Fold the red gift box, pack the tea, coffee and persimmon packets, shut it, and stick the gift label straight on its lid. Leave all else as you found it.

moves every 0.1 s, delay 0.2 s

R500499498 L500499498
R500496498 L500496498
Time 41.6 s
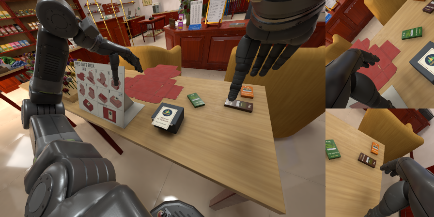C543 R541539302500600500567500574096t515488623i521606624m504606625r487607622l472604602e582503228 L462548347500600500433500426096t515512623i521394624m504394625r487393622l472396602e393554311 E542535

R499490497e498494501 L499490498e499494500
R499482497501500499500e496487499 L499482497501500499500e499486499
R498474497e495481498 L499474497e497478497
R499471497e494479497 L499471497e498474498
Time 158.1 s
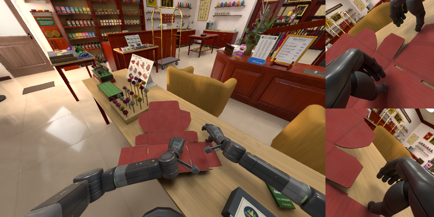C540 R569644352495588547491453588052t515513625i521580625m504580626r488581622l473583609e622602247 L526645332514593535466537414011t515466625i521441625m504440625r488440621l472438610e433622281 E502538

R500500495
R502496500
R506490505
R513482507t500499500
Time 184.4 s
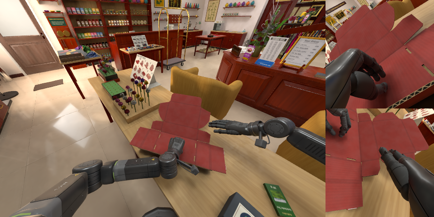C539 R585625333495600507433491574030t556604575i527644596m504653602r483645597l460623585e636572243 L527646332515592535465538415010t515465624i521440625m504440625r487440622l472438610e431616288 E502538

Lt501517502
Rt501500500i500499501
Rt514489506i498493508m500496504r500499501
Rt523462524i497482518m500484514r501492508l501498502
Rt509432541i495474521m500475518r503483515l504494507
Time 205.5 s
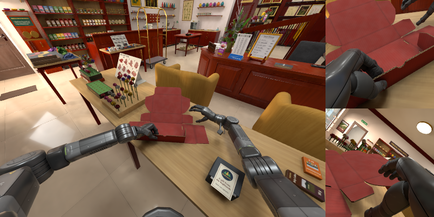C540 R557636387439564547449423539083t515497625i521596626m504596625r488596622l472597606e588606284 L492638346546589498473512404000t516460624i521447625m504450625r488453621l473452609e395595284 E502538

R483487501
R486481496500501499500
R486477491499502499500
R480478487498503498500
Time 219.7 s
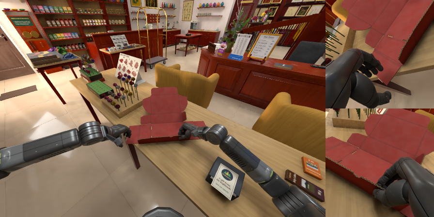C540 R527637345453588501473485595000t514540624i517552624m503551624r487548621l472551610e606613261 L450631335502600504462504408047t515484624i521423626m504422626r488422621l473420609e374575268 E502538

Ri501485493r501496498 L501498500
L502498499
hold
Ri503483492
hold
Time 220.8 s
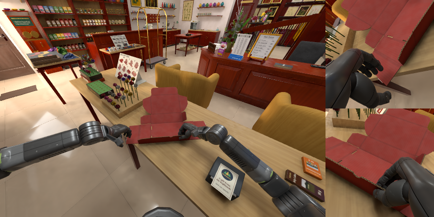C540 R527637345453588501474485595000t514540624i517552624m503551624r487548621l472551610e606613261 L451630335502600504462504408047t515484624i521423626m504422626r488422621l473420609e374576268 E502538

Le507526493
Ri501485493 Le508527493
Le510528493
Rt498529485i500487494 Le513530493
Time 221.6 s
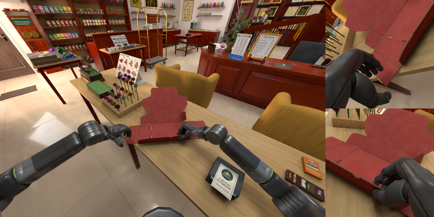C540 R527637345453588501474485595000t514539624i523553625m503550624r487548621l472551610e606613261 L451630335502600503462504408047t515484624i521423626m504422626r488422621l473420609e380597262 E502538

Le518525495
hold
hold
hold
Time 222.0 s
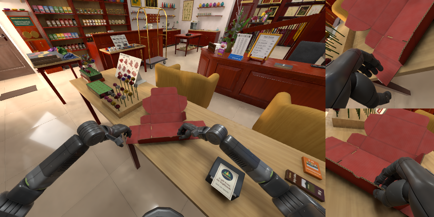C540 R527637345453588501474485595000t514540624i523553625m503551624r487549621l472551610e606613261 L451630335502600503462504408047t515484624i521423626m504422626r488422621l473420609e388609259 E502538

R500500503495500499500
R500502506489500499500t499528486i498488495m502492495
R500503509486500499500
R500503508487501499500 L503501498
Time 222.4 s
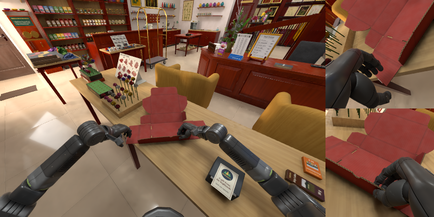C540 R527637345453588498473489596000t514540624i523553625m503551624r487549621l472551610e606613262 L451630335502600504462504408047t515484624i521423626m504422626r488422621l473420609e388610259 E502538

R500503505491500498500m500491495 L515511490498498501500
L529520482497497501500
L542521487497497501500
L544513500498497501500
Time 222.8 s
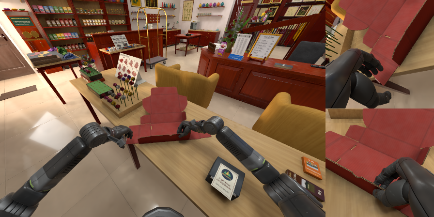C540 R527637348454588485474503596000t515540624i523553625m504551623r487548621l472551610e603611269 L454633333501600502464502407047t515484624i521423626m504422626r488422621l473420609e390611259 E502538

L534506518499493501500
Rt500529486 L521502529499489500500
L519504531499486499500i500499500m502495501
L520505527499484500500m502497501
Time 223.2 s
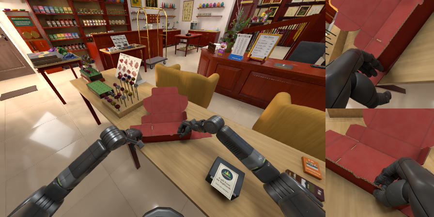C540 R528637348455588485474503596000t514539624i523553625m504551623r487548621l472551610e602610270 L467637335499600501472501404045t515484624i521423626m502426624r488422621l473420609e402619265 E502538

L522500522500482500500m502498500
L525498517500482500500m501500500
R499503498500500500500 L530498512500485500500i500498500m500501500
L534499507500488500500
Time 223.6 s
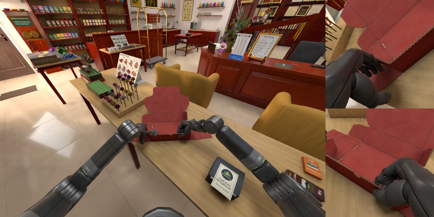C540 R527637348455588485474503596000t515540624i523553625m504550623r487548621l472551610e602610270 L475638345500600500494500400047t515484624i521424625m504421625r488422621l473420609e416622273 E502538

L533499500500493500500
L529499493
Rt501529485i497487494m501492496 L523499489e511499504
L518499488e507498503
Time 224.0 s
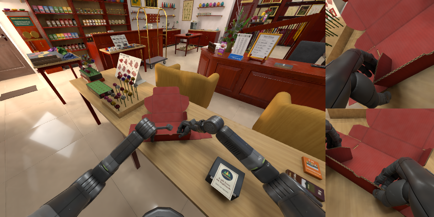C540 R527637348454588485474503596000t515539624i523553625m504550623r487548621l472551610e602611270 L487638347500600500509500400048t515484624i521422625m504422625r488422621l473420609e431623279 E502538

L510499492e503499502
L501500497500501500500e499500500
L483500508500504500500
L465499516500507500500i501502500
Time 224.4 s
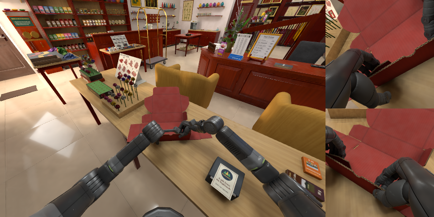C540 R527637348454588485474503596000t515540624i521553625m504550623r487548621l472551610e602611270 L494638343500600500509500400048t515484624i521421626m504422625r488422621l473420609e435623280 E502538

L452499513500512500500
L450499504501515499500
L456495502504516499500
L463490507508514498500i499500500
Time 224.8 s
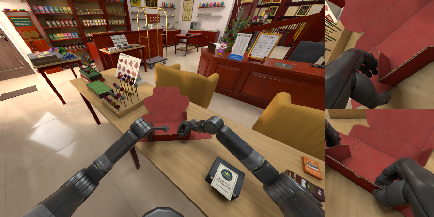C540 R527637348454587485474503596000t515540624i521553625m504550623r487548621l472551610e602611270 L481638347500600500497500400047t515484624i522422626m504422625r488422621l473420609e425621279 E502538

L470486512512513497500
L473486513513512497500
L474485513513512497500
L476486513512510497500
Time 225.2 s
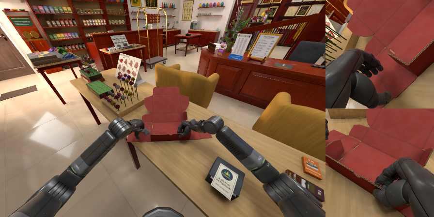C540 R527637348454588485474503596000t515540624i521553625m504550623r487548621l472551610e602611270 L467634351503599512478512403047t515484624i521422626m504422625r488422621l473420609e408618272 E502538

Rt501529486i499486494 L483490509508507498500
hold
hold
hold
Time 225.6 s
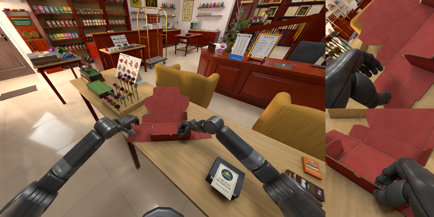C540 R527637348454588485474503596000t515540624i522553625m504550623r487548621l472551610e602611270 L459630356509597524467525409047t515484624i521422626m504422625r488422621l473420609e397614267 E502538

hold
hold
hold
L500500500
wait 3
L500500513505505496500t500505500i500494500m500494500r500494500l500497500
L500501527509511493500t500511500i500489500m500489500r500489500l500491500
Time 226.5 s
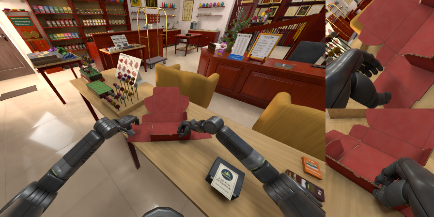C540 R527637348454588485474503596000t515539624i523553625m504550623r487548620l472551610e602611270 L459630356509597524467525409047t515484624i521422626m504422625r488422621l473420609e397614267 E502538

L498502536512514492500t500516500i500484500m500484500r500484500l500487499
L498501537512514491500t500514500i500487500m500487500r500487500l500489498
L498500537512514491500t500508500
L498500537512514491500l500496498
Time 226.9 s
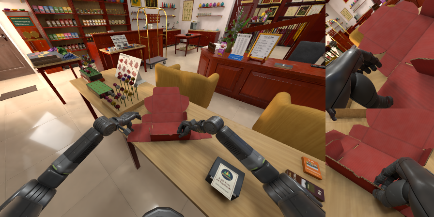C540 R527637348454588485474503596000t515539624i523553625m504550623r487548620l472551610e602611270 L460631367520592532457538418073t515497624i521409626m504409626r488409622l472409608e396612268 E502538

L497500536512513492500e513496519
L497500535512512492500e525506520
L498500535511512492500e538512523
Rt502529486i497485493r501496498 L498501536512513492500e545506531
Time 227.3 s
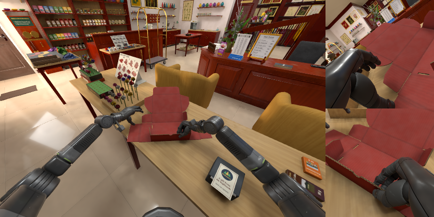C540 R527638348454588485474503596000t515539624i523553625m504550623r487547620l472551610e602611270 L460631381537583540449555434083t515502624i521404626m504404626r488404622l473406607e397608275 E502538

L501503533511512492500
L504507527509510494500
L506512521507507496500
L511515514505504498500
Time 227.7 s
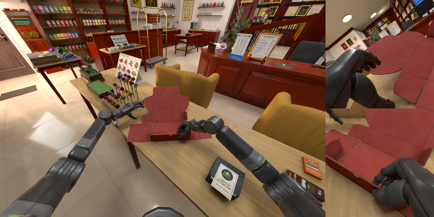C540 R527638348454588485474503596000t517539624i526552625m504549623r488547620l472551610e602611269 L461631394554572544446569452083t515502624i521404626m504404626r488404622l473406607e414610286 E502538

L516518508
L519513504
L519505503
Rt500531485i494485492 L517496499
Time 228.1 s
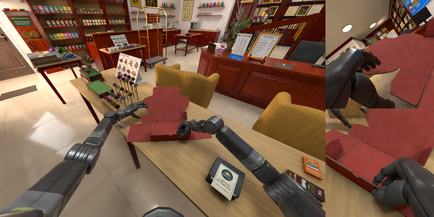C540 R527638348454588485474503596000t517539624i526552625m504549623r488547620l472551610e602611269 L466638400558568545446573459083t515502624i521404626m504404626r488404622l473406607e427603297 E502538

L515490494
L512485488
R498501498i492484492 L512481485
L515480482499499500500t505498501
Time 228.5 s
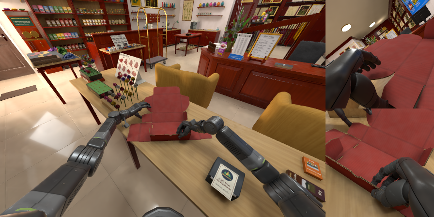C540 R528638347454588485474503597000t518538624i528551624m504549623r488546620l472551610e602611269 L472636399557568545446573458085t512504624i521404626m504404626r488404622l473406607e429605296 E502538

L519481480498498500500
Ri500487494 L526484481497495502500t505498501e480508483
L531487483496492504500
L535493488495491505500t503499500
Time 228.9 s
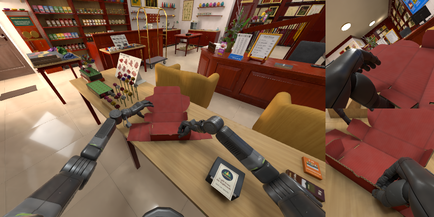C540 R527637348454588485474503596000t516539624i518551624m504549623r488546620l472551610e602611269 L478629393556570545445571456084t515503625i521404626m504404626r488404622l473406607e423612288 E502538

L535499494495490505500
Rt499530485 L534504501495490505500t502499500
L531509506496491504500
L527513509496493503500t501499500
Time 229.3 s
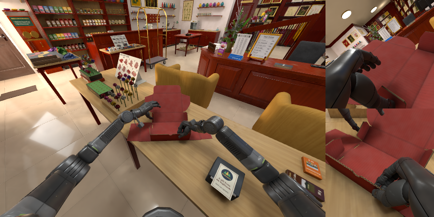C540 R527638348454588485474503596000t516539624i520552624m504550623r488546620l472551610e602611270 L491628389544577546446564445083t516502625i521404626m504404626r488404622l473406607e417610287 E502538

L519516510496494502500
L513515511498496502500
L509515510499497501500t500500499
L506511508499498501500t499500500
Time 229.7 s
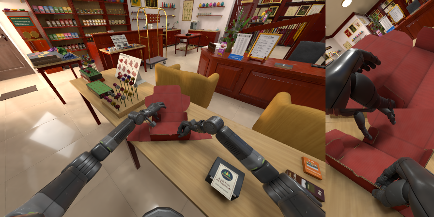C540 R527638348454588485474503596000t516539624i520552624m504550623r488546620l472551610e602611270 L500633393537581545449559437083t517501624i521404626m504404626r488404622l473406607e426611291 E502538

L502506504t499500500
L496495498501500500500
L486484489502502499500
Rt498530485 L476476484503504498500t499501501
